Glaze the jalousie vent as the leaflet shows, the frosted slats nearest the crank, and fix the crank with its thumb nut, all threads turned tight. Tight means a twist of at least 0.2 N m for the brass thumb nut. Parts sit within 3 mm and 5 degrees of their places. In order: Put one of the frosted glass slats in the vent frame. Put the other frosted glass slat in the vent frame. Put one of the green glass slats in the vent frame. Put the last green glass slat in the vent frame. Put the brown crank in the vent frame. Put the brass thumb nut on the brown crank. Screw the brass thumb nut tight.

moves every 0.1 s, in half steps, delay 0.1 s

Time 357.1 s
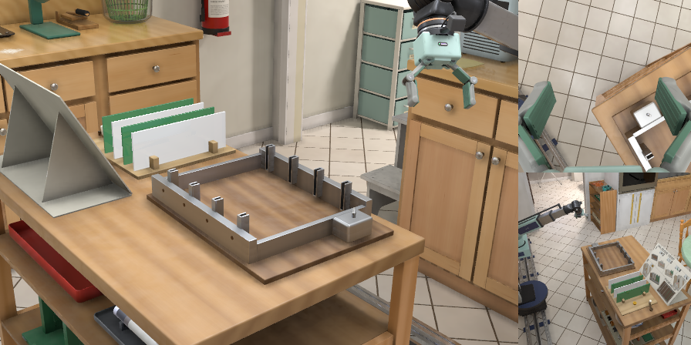C523 R585598554504580440402492484096e604563595

hold
B500496500
B500484500
B500469500
B500455500
B501446500
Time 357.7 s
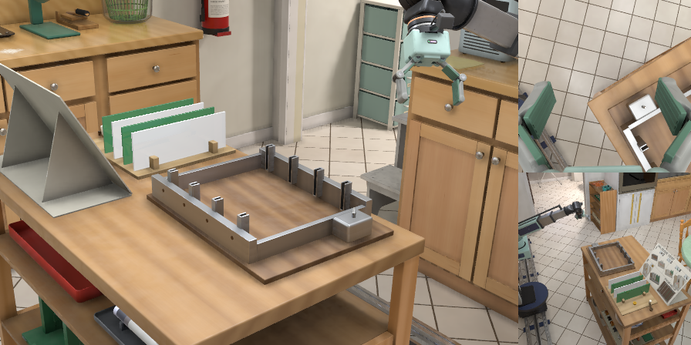C523 R579598561504580440402492484096e601563600

B501442500
B500443500
B500449500
B500458500
B500471500
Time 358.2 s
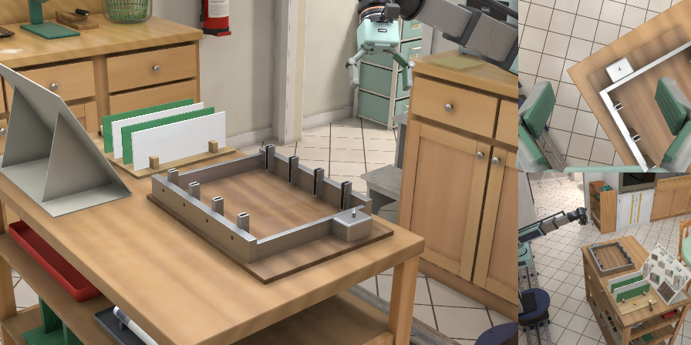C523 R560598584504580440402493484096e582563623

B500487500
hold
hold
hold
hold
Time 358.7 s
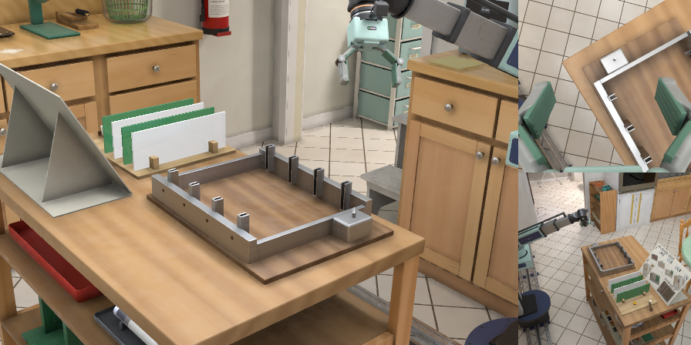C523 R557598588504580440402492484096e577563629

hold
R485500511500502500460
R468500525500506498460
R443500544500514498460
R426500560500520498500
R411500573500526498460
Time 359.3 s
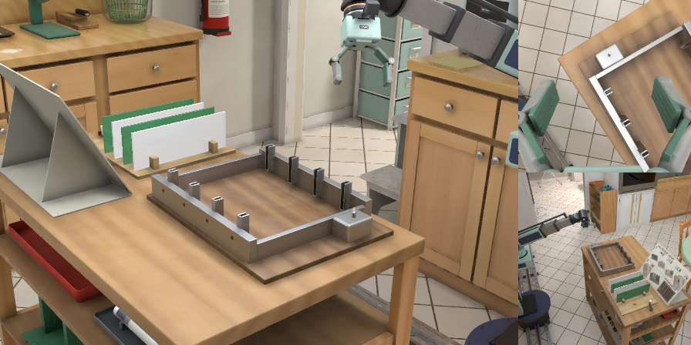C523 R552598592502580439401493487082e573562632

R402500578500532498472
R398500580500536498500
R398500582500538498500
R400500582500536500500
R400500582500536500500
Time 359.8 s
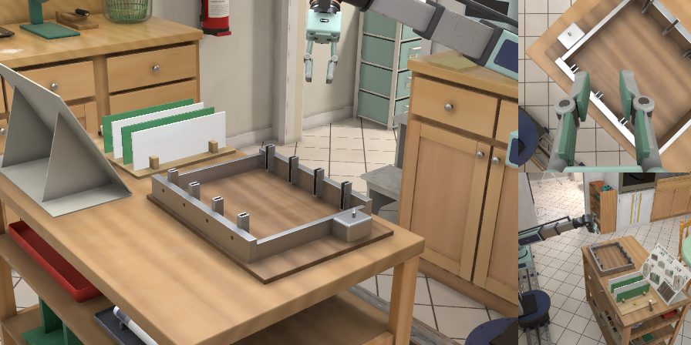C523 R531598608489579440401495511030e560562646

R398500582500536500500
R398500582500536498500
R398498580498536500500
R398498582498536500500
R400500582498534500500
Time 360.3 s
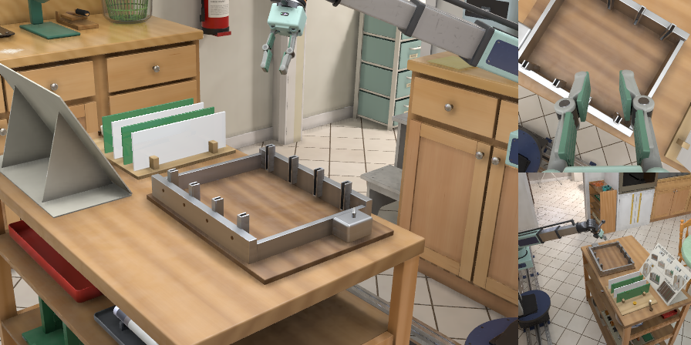C523 R508598626474579445407496538030e546561659

R398500582498534500500
R398500582498532500500
R400500582498532500500
R400500582496530500500
R400500582496530502500
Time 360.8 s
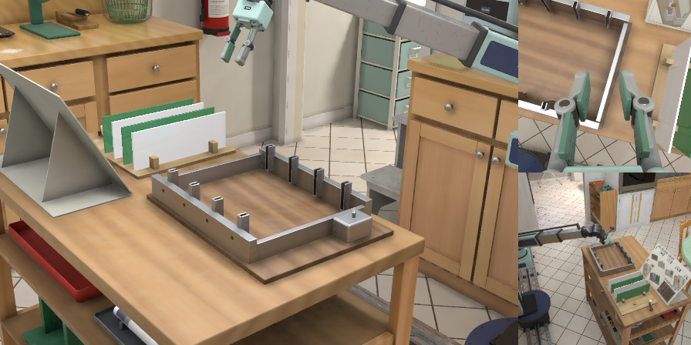C523 R485598644461578451420498560030e531561671

R398500582496528500500
R400500580498524500500
R407500575498518500500
R419500566500514500500
R440498551
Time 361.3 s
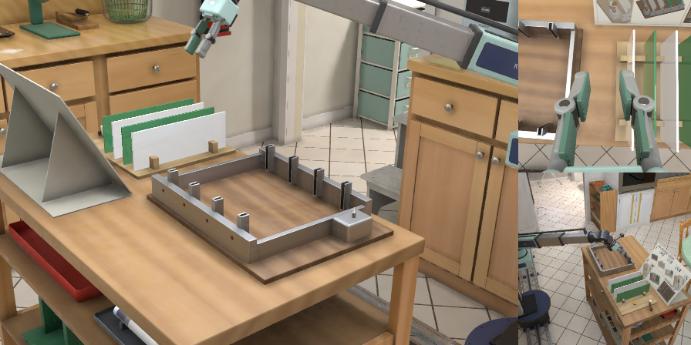C523 R463598662453577458433500574030e513561684

R458498533
R479500518
hold
R498500502
hold
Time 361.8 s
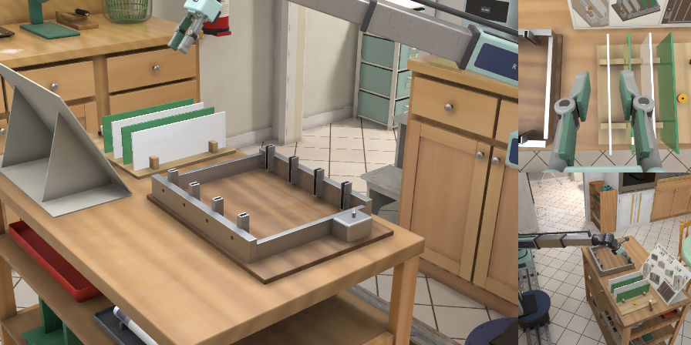C523 R453598669451577459436500577030e505561689

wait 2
R500520500
R498544500
R496580502
R494606502
R494624502
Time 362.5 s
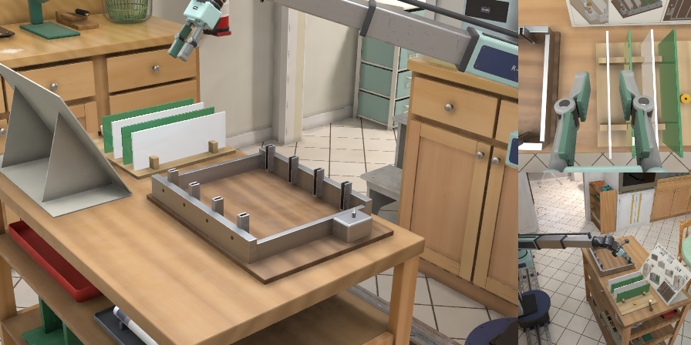C523 R453604669451577460436500577030e505567689

R496632502500502500500
R496636502
R498634502
R498626502
R498610502
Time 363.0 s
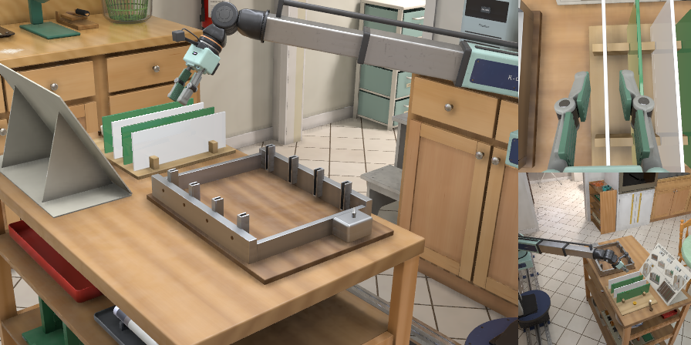C523 R452633670451577460436500577030e505593690

R500586502
R500562500
R502534500
hold
R500504500
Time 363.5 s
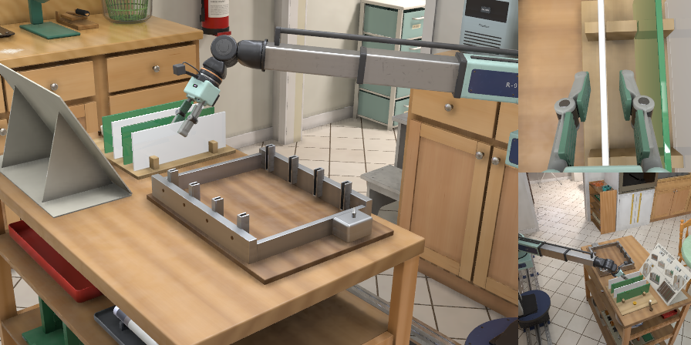C523 R452651670451577460437500577030e505609690

hold
hold
R500500500500500500470
hold
hold
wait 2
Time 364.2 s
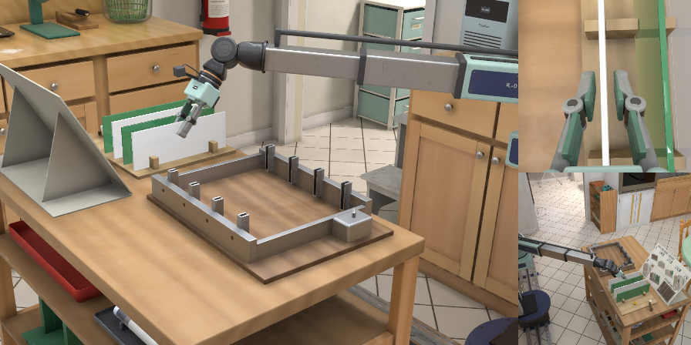C523 R452652670451577460437500577008e505609690

hold
R500490500
R500472500
R500444500
R500414500500500500500
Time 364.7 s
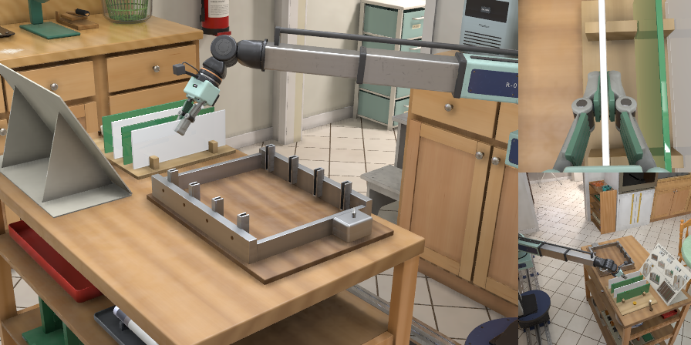C523 R452650670451577460437500577005e505608690

R502390500
R502374498
R511374485
R525384464
R543406439
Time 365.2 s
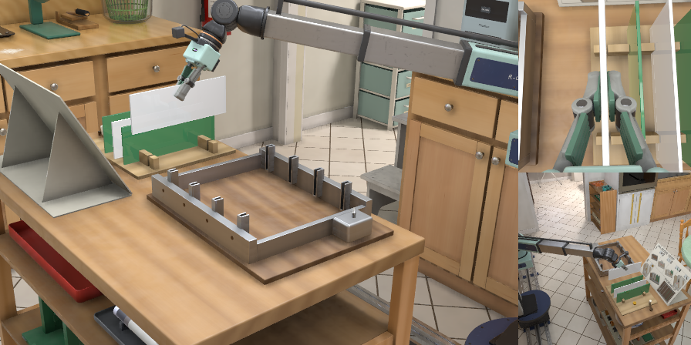C523 R453625669451578460437500577005e505588689

R560432417500502500500
R569458402
R572476396
R574488394
R574494392498502500500
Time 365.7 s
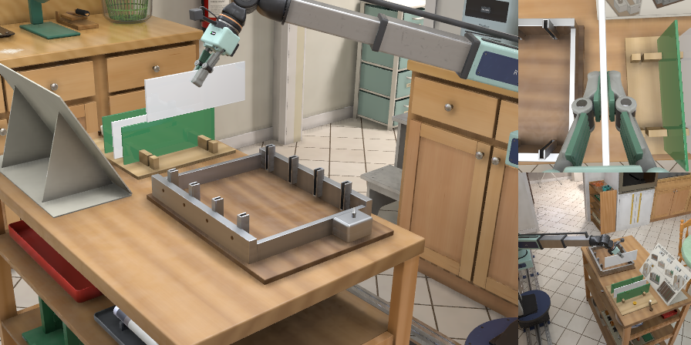C523 R467613649451578461438500578005e517575673

R576496392
R576498392
R576498394
R576498394
R576498394
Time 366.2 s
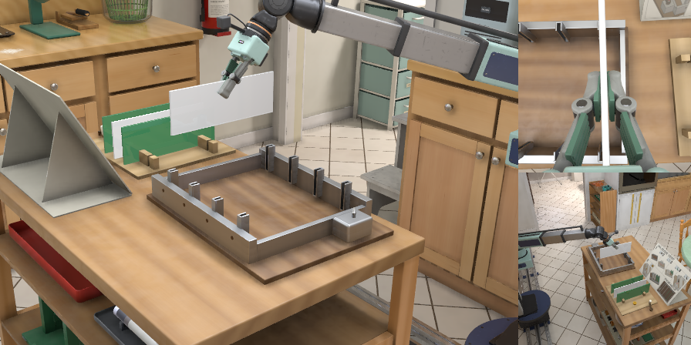C523 R483613626450577461438500579005e534575652

R576498394500502500500
R574498392
R574496392
R576496392
R576498394498500500500
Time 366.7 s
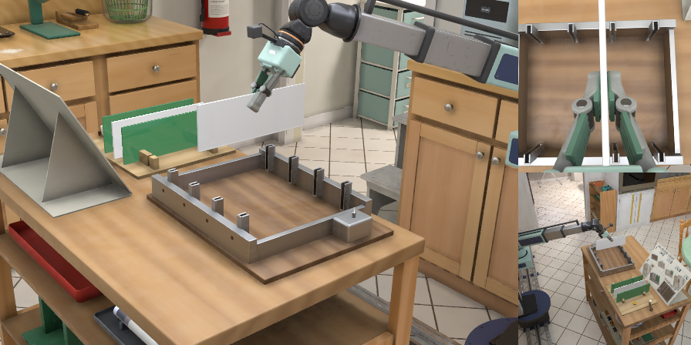C523 R500613602450578462439500579005e551576631

R576500394
R574498394
R569498402
R560496417
R545498436
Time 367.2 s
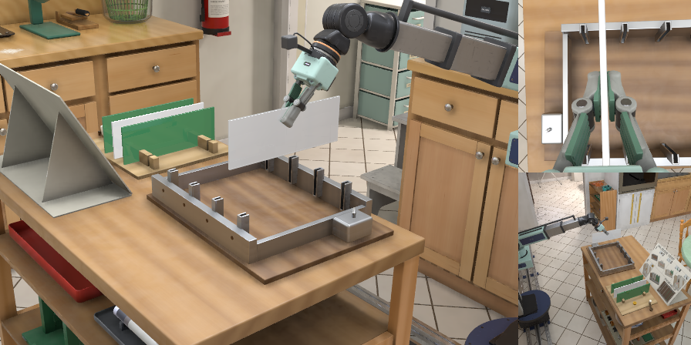C523 R517613579450577461440500580005e566576612

R531498458
R518498477
R509498489
hold
hold
